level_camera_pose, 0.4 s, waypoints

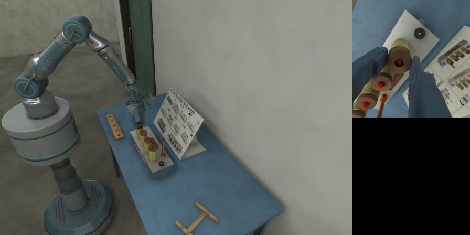R -203 822 1058, 7 99 8, 66 -11 74, 43. Base. Camera 1009, 1 60 80, 100 -1 0
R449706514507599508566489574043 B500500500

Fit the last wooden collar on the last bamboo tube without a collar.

R449709514507599508566489574033
